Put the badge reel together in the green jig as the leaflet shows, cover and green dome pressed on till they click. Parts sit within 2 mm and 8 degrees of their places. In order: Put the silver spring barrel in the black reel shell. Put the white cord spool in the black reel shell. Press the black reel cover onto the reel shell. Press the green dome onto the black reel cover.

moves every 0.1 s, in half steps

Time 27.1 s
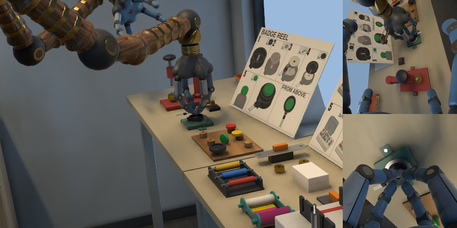C517 R505635700500600500551500414019t500479677i520499677m500518677r478499677e445563615 L469577756552556436424497435195t500610679i610500679m500390679r390500679e366579732

Rt500499500i498501499m499500500r502501499
hold
R497502497
R497508495i499500500r501500500
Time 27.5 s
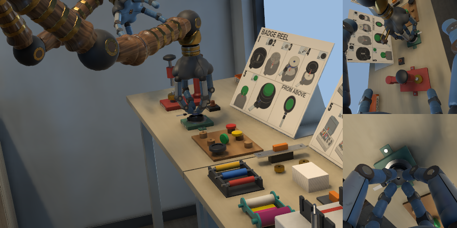C517 R505636700500600500551500414021t500478677i520500677m500518677r478500677e444563615 L469577757552556436424497435195t500610679i610500679m500390679r390500679e366579732

R497510495
R499506498
R499504498m501500500
R499504498i499500499r502500499
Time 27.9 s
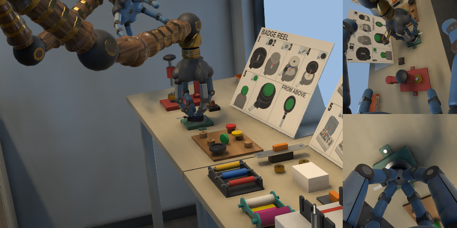C517 R505638700500600500551500414021t500478677i520500677m500518677r478500678e444563615 L469577757552556436424497435195t500610679i610500679m500390679r390500679e366579732

R499506498t500501500i498500499m500499500
R499506498i497500498m500498499r503500498
Rt500502499r504500498
Ri496500498m500497498
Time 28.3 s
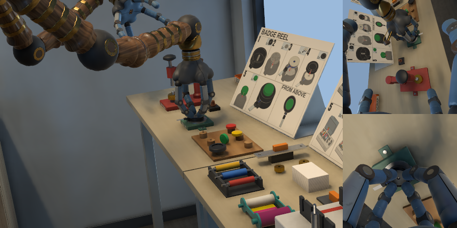C517 R505639700500600500551500414019t500479677i520500677m500518677r478500677e444563615 L469577757552556436424497435195t500610679i610500679m500390679r390500679e366579732

R499498498i497500499m500499499r503500499
Rt500499500i498500499m500500499r502500499
hold
Ri500500499m500501501r501500500
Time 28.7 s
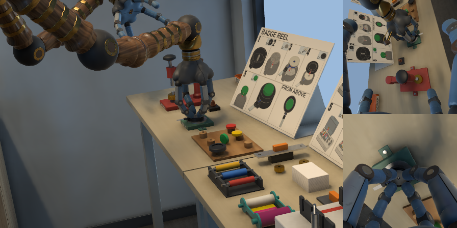C517 R505639700500600500551500414020t500478677i520500677m500518676r478500677e444563615 L469577757552556436424497435195t500610679i610500679m500390679r390500679e366579732

Rt500498501i502500501m500504502r499500501
Rt500498502i504500502m500505503r498500502
Rm500505502
Rt500498501m500505502r498501501
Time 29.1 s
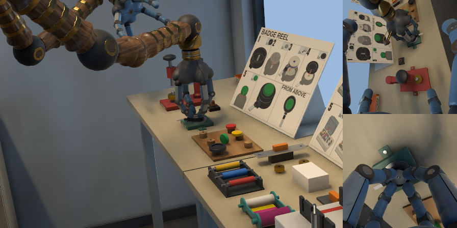C517 R505639700500600500551500414025t500477678i522500678m500521678r477500679e444563615 L469577756552556436424497435195t500610679i610500679m500390679r390500679e366579732

Rt500498501i504500502m500505502r498501501
Rm500505502r497501501
R499500498t500495501i507500501m500508501r495500500
R499490496t500490501i512501501m500513501r490500500
R497480495t500489501i512501501m500512501r490500500
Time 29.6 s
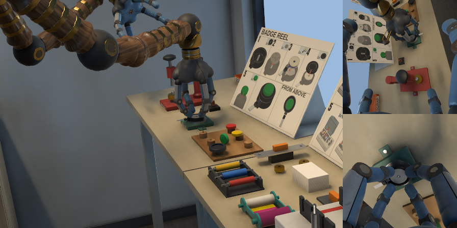C517 R505638700500600500551500414041t500470679i530500679m500531679r471500679e444563615 L469577757552556436424497435195t500610679i610500679m500390679r390500679e366579732

R498464491510500494500t500496500i505500500m500504500r495500500
R501452484518500488500t500501500i499500500m500498500r500500501
R502452465523500486500
R504460449528500483500r502500500
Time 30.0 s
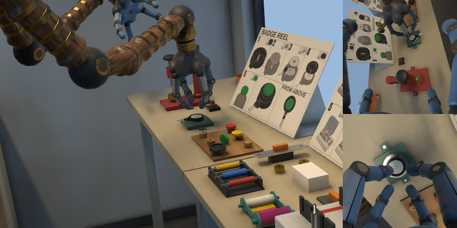C517 R506628696509599514551508414043t500469679i531500679m500531679r469500679e439573605 L469577756552556436424497435195t500610679i610500679m500390679r390500679e366579732

R506478435528500481500
R508492429529500479500
R509500426529500479500
R509502426529500477500
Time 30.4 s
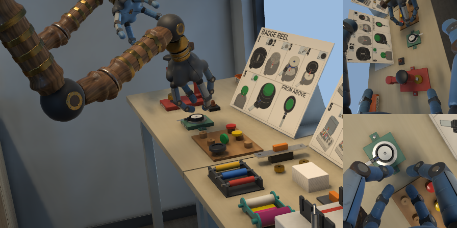C517 R508626681523590536553519417042t500469679i531500679m500531679r470500679e423587586 L469577756552556436424497435195t500610679i610500679m500390679r390500679e366579732

R509502426528502475500
R509502426526502474500
R509502426520502474500
R509502426513504477500
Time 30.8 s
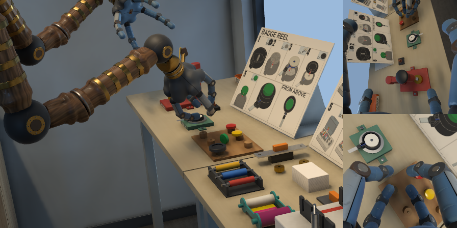C517 R510626666540577549556522420042t500469679i531500679m500531679r470500679e403594571 L469577756552556436424497435195t500610679i610500679m500390679r390500679e366579732

R510500428497506489500
R511498430481506501500
R513498431474504511500
R513498431472502519500
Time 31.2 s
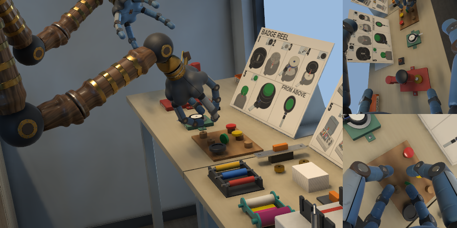C517 R513626650539584538553513416042t500469679i531500679m500531679r470500679e400595568 L469577757552556436424497435195t500610679i610500679m500390679r390500679e366579732

R513496431471502523500
R513494431470502525500
R513492431471500527500
R515494432473500528500
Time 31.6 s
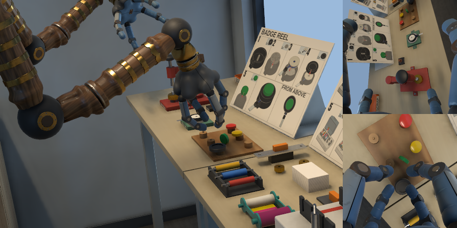C517 R515626635522596519552505414042t500469679i531500679m500531679r470500679e412592572 L469577756552556436424497435195t500610679i610500679m500390679r390500679e366579732

R516496438473502528500
R511498447475502530500
R509498461480500528500
R505500474484500520500
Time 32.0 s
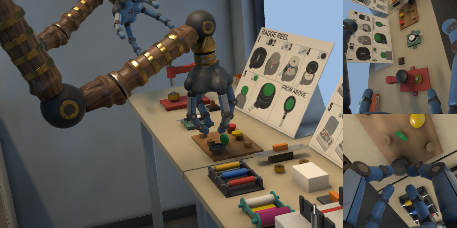C517 R517626625503600503551501414042t500469679i531500679m500531679r470500679e425588576 L469577757552556436424497435195t500610679i610500679m500390679r390500679e366579732

R502500486490500512500
R500500494
hold
hold
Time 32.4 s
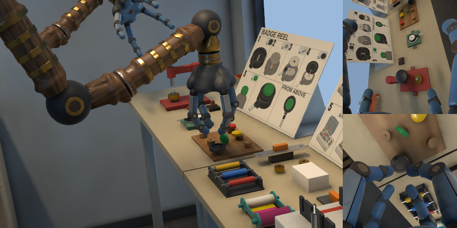C517 R517626624500600500551501414042t500469679i531500679m500531679r470500679e429586577 L469577756552556436424497435195t500610679i610500679m500390679r390500679e366579732

R501512504
R502526509498502499500
R500536508
R500538506501500498500
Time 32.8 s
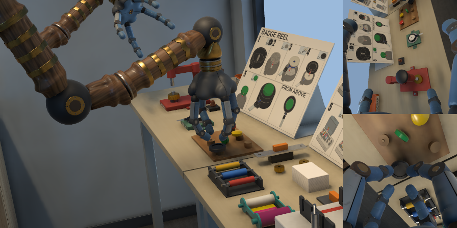C517 R517632625499600499550500413042t500469679i531500679m500531679r470500679e429586578 L469577757552556436424497435195t500610679i610500679m500390679r390500679e366579732

R499534502
R499526498
R499518498
R499512498
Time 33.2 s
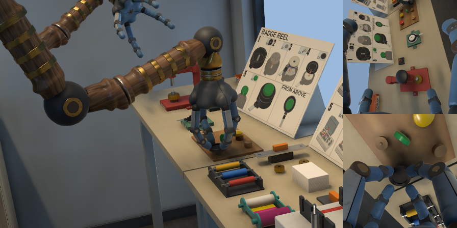C517 R518638626500600499550500413042t500469679i531500679m500531679r470500679e427587577 L469577756552556436424497435195t500610679i610500679m500390679r390500679e366579732

hold
hold
Rt500504500i497500500m500497500r503500500
Rt500509500i491500500m500491500r509500500
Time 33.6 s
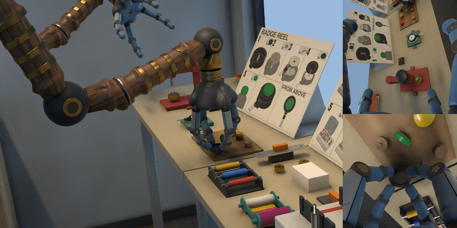C517 R518639626500600500550500413039t500471679i530500679m500530679r471500679e427587577 L469577757552556436424497435195t500610679i610500679m500390679r390500679e366579732

Rt500512500i488500500m500488500r512500500
R499500498t500502498i496500498m500496498r503500498
Rt500507496i490500495m500490495r510500495
hold
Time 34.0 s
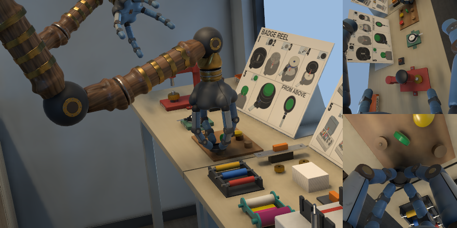C517 R518639626500600500550500413029t500477678i525500679m500526679r474499679e427587577 L469577756552556436424497435195t500610679i610500679m500390679r390500679e366579732

Rm500490496
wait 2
R499496498
R498486501500498500500
R497472510500490500500
R493462523500480500500
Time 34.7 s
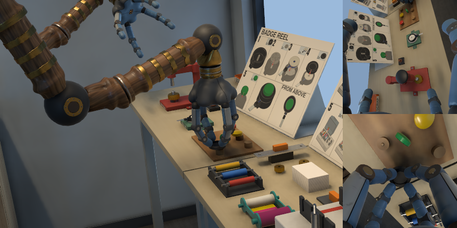C517 R517636627500600500553500415028t500478679i525500680m500526680r474500680e428587578 L469577756552556436424497435195t500610679i610500679m500390679r390500679e366579732

R489470545500472500500
R485484567500468500500e528486518
R484492579500466500500
R485496583500464500500
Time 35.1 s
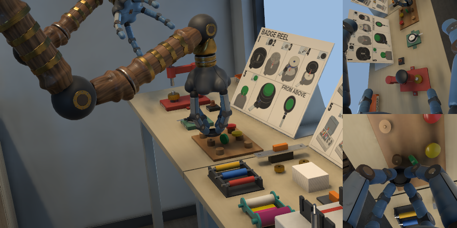C517 R515631641501600499571499430028t500478679i525500680m500526680r474500680e432584581 L469577757552556436424497435195t500610679i610500679m500390679r390500679e366579732

R484498587502464501500
R484498585502464501500
R482498584502464501500
R482498584502466501500
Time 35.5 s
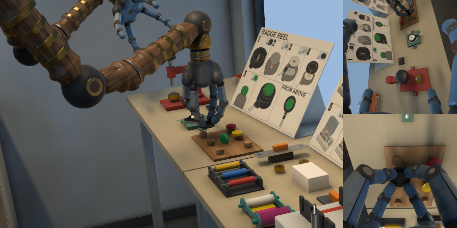C517 R512631660500600499588499453028t500478679i525500680m500526680r474500680e437580590 L469577757552556436424497435195t500610679i610500679m500390679r390500679e366579732

R482496584502466501500
R484496585502464499500
R482496584502464499500
R482496584502466501500
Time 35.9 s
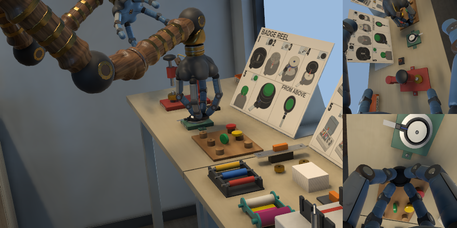C517 R508631680500600499598500479028t500478679i525500680m500525680r474500680e442573600 L469577757552556436424497435195t500610679i610500679m500390679r390500679e366579732

R483494581502466501500
R486494573502464499500
R487500559502464499500
R489506545502466501500
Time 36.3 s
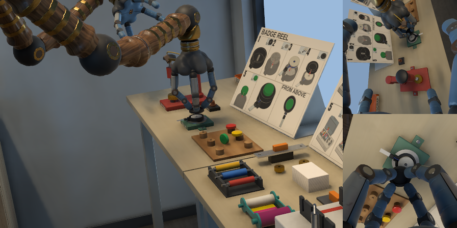C517 R505631695500600499600500503028t500478679i525500680m500525680r474500680e446565610 L469577757552556436424497435195t500610679i610500679m500390679r390500679e366579732

R495508526502472501500
R497508510504478499500
R498506499502488499500
hold
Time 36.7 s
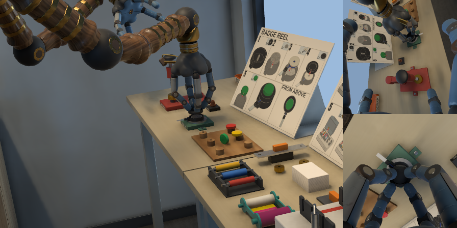C517 R504633701500600500598500522028t500478679i525500680m500525680r474500680e447563613 L469577757552556436424497435195t500610679i610500679m500390679r390500679e366579732

R499498498502500501500
hold
hold
R499504498
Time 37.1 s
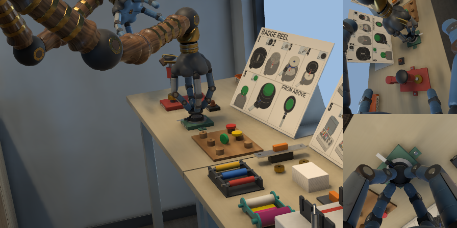C517 R504633701500600500597500523028t500478679i525500680m500525680r474500680e447563612 L469577757552556436424497435195t500610679i610500679m500390679r390500679e366579732

R499510498
R499510496
R499506496
R499504498
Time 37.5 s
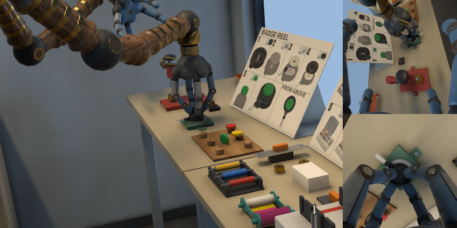C517 R505636701500600500597500522028t500478679i525500680m500525680r474500680e447563613 L469577757552556436424497435195t500610679i610500679m500390679r390500679e366579732

R499504498
R499506498
R499508498
R499512498
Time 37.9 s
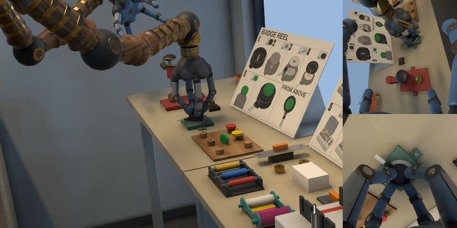C517 R505637701500600500597500522028t500478679i525500680m500525680r474500680e447563613 L469577756552556436424497435195t500610679i610500679m500390679r390500679e366579732

R499516498
R499522498
R499524498
R497524495
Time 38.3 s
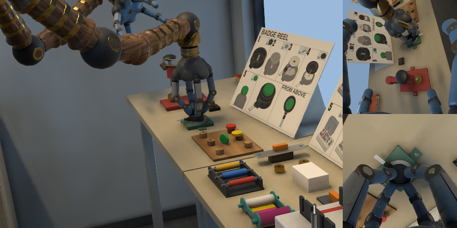C517 R505637701500600500597500523028t500477679i525499679m500525680r474499679e447562614 L468576756553556436424497435195t500610679i610500679m500390679r390500679e366579732

R497524495
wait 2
R497514495
R497504495
R497498497
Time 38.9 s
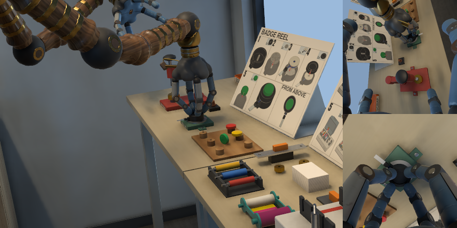C517 R505637701500600500597500523028t500477679i525500679m500525680r474499679e447563613 L469577757552556436424497435195t500610679i610500679m500390679r390500679e366579732

R499494498
R499492498
hold
R499496498
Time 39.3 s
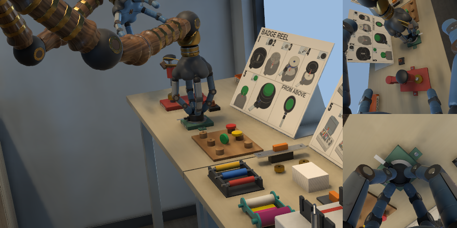C517 R505636701500600500597500523028t500477679i525500680m500525680r474499680e447563613 L469577757552556436424497435195t500610679i610500679m500390679r390500679e366579732

hold
R499500498
R499504498
R499508498
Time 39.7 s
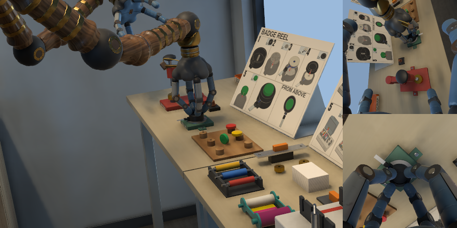C517 R505637701500600500597500522028t500477679i525500680m500525680r474499680e447563613 L469577757552556436424497435195t500610679i610500679m500390679r390500679e366579732

Rt500503499i493500497m500494497r507501497
Rt500497499i500501498m500500498r501501498
R499504498t500494500i504501499m500504499r497501499
Rt500493500m500505499r496501499
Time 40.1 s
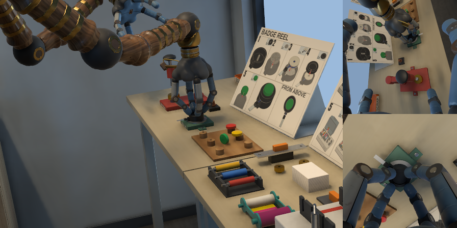C517 R505637701500600500597500522032t500475678i527500678m500526678r473499678e447563613 L469577757552556436424497435195t500610679i610500679m500390679r390500679e366579732

Rt500493501i505501500r496501500
Rt500494502i503500501r496501501
Rt500496501i501500500
Rt500499500
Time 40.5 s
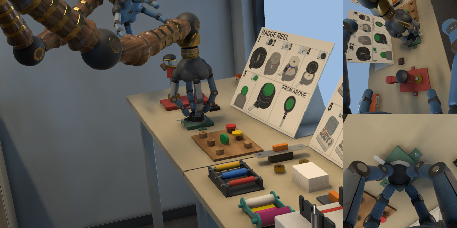C517 R505638701500600500597500522042t500468679i530500679m500530678r471500678e447563613 L469577757552556436424497435195t500610679i610500679m500390679r390500679e366579732

Rt500505498i494500498m500495498r504500499
Rt500507497i493500497m500493497r507500497
hold
R497488495t500503499
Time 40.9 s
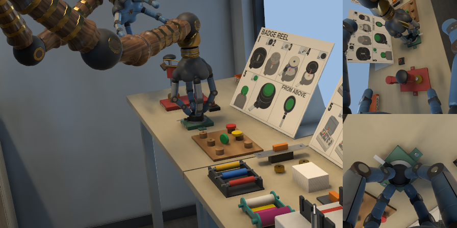C517 R505637701500600500597500522032t500474677i526500677m500526677r473500677e447563613 L469577756552556436424497435195t500610679i610500679m500390679r390500679e366579732

R497478495
R500470494507502496500
R499464487517506490500
R501464475525508486500e474552437
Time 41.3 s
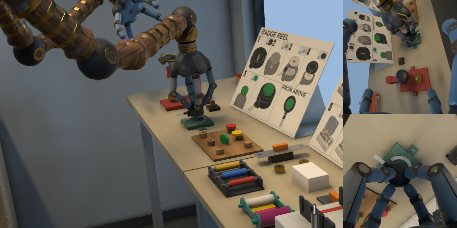C517 R505630699506599509598493519031t500475677i526500677m500525676r473500677e445568608 L469577757552556435424497435195t500610679i610500679m500390679r390500679e366579732

R503466466529510485500
R508478457530510483500
R510490451530510483500
R510498451532510484500
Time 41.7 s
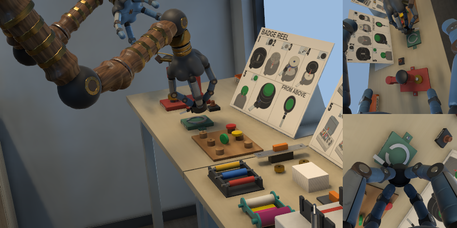C517 R507626692517595527597479510031t500475677i526500677m500525676r473499677e434581591 L469577756552556436424497435195t500610679i610500679m500390679r390500679e366579732

R510500449532512484500
R510502449530512483500
R510502449530514483500
R510502449529516485500
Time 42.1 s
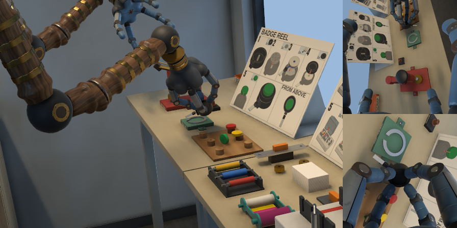C517 R510626681533582547594466493031t500475677i526500677m500525676r473499677e416591577 L469577756552556436424497435195t500610679i610500679m500390679r390500679e366579732

R510500449529518487500
R510500449520522495500
R510500451509524505500
R513498454496522513500
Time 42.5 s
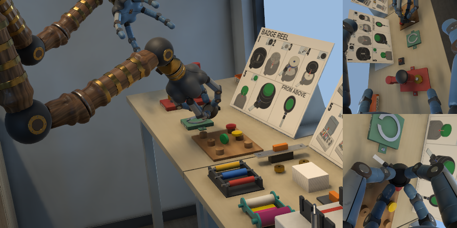C517 R513626670541576550591468474031t500475677i526500677m500525676r473499677e404594570 L469577756552556436424497435195t500610679i610500679m500390679r390500679e366579732

R514498456486520521500
R515496454478516525500
R515496454476514526500
R515496454476512526500
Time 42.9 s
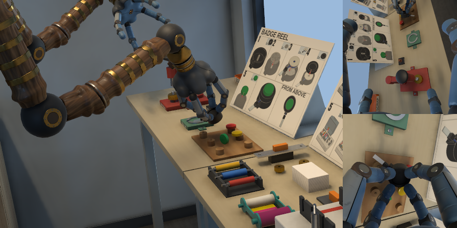C517 R516626660531589533592480466031t500475677i526500677m500525676r473499677e413592574 L469577757552556436424497435195t500610679i610500679m500390679r390500679e366579732

R513496454476512526500
R513496454476512526500
R514498456476510526500
R513500460475510528500
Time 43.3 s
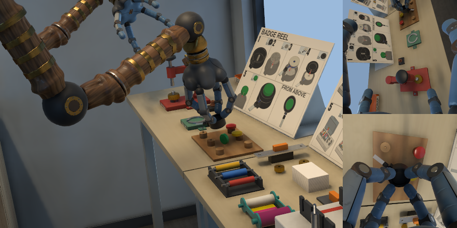C517 R519627650515598515592492461031t500475677i526500677m500525676r473499677e426587578 L469577756552556436424497435195t500610679i610500679m500390679r390500679e366579732

R512500466475510528500
R509500476479508523500
R504502485483504516500
R500502492491502508500
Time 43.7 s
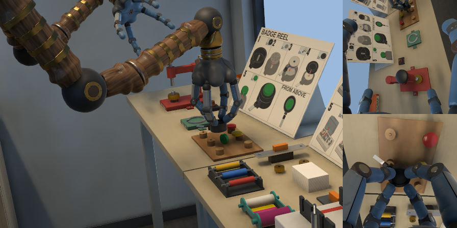C517 R520628645501600501590500457031t500475677i526500677m500525676r473499677e438581583 L469577757552556436424497435195t500610679i610500679m500390679r390500679e366579732

R499498496497502503500
R499498498
hold
hold
hold
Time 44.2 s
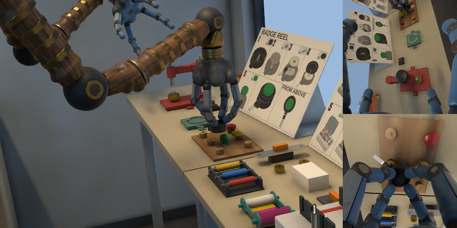C517 R520628645500600500590500456031t500475677i526500677m500525676r473499677e439581583 L469577757552556436424497435195t500610679i610500679m500390679r390500679e366579732

hold
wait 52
R495498509500492500500
R491496524500484500500
R487494540500478500500
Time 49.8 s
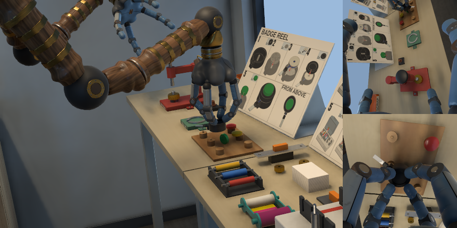C517 R520628648500600500592500462031t500475677i526500677m500525676r473499677e439580585 L469577756552556436424497435195t500610679i610500679m500390679r390500679e366579732

R482494555500474500500
R479494573500472500500
R476494585502472499500
R472496590502472499500e524472540
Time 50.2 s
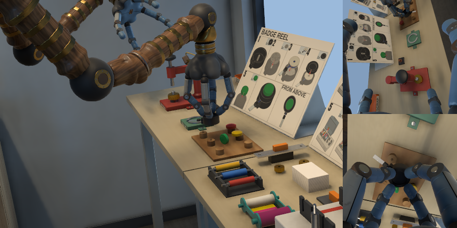C517 R515627664500600500598500482031t500475677i526500677m500525676r473499677e442576591 L469577757552556436424497435195t500610679i610500679m500390679r390500679e366579732

R472496592500472500500e525468544
R474498592502474501500
R472502592502474501500
R473504588502472499500
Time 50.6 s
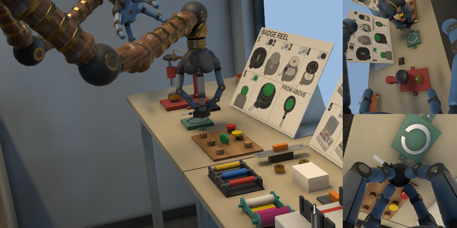C517 R510627685500600499600500503031t500475677i526500677m500525676r473499677e447569602 L469577757552556436424497435195t500610679i610500679m500390679r390500679e366579732

R475508580502474499500
R481516561502478501500
R486520544502482501500
R493520525
